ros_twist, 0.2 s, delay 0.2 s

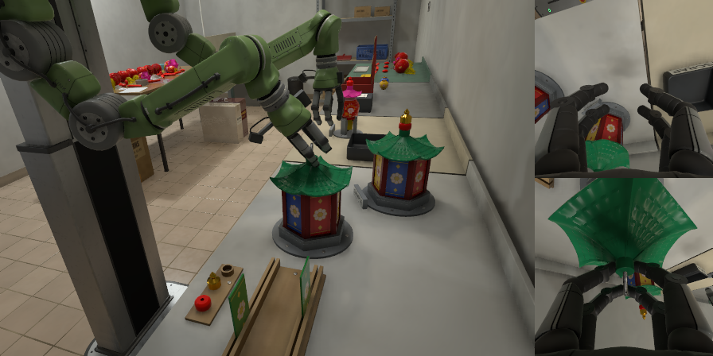R 567 -8 199, 46 34 -82, -58 81 1, 18, tips 18 -15 146, 18 19 146, -18 4 142, -18 -5 142. L 535 325 181, 7 -2 -100, 26 97 0, 44, tips 18 30 147, 18 -30 146, -18 -30 147, -18 30 147. Base. Camera 704 -679 473, -32 84 -43, 94 33 -6

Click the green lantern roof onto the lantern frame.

right_twist: {linear: {x: 0.000, y: 0.000, z: 0.000}, angular: {x: 0.00, y: 0.00, z: 0.00}}
right_gripper: {position: 0.006}
right_thumb: {thumb_x: 0.000, thumb_y: -0.150, thumb_z: 0.085}
right_index: {index_x: 0.000, index_y: 0.198, index_z: 0.123}
right_middle: {middle_x: 0.000, middle_y: 0.139, middle_z: 0.100}
right_ring: {ring_x: 0.000, ring_y: -0.140, ring_z: 0.100}
left_twist: {linear: {x: 0.001, y: 0.000, z: -0.002}, angular: {x: 0.00, y: 0.00, z: 0.00}}
left_gripper: {position: 0.044}
left_thumb: {thumb_x: 0.000, thumb_y: 0.000, thumb_z: 0.000}
left_index: {index_x: 0.000, index_y: 0.000, index_z: 0.000}
left_middle: {middle_x: 0.000, middle_y: 0.000, middle_z: 0.000}
left_ring: {ring_x: 0.000, ring_y: 0.000, ring_z: 0.000}
cmd_vel: {linear: {x: 0.000, y: 0.000}, angular: {z: 0.00}}
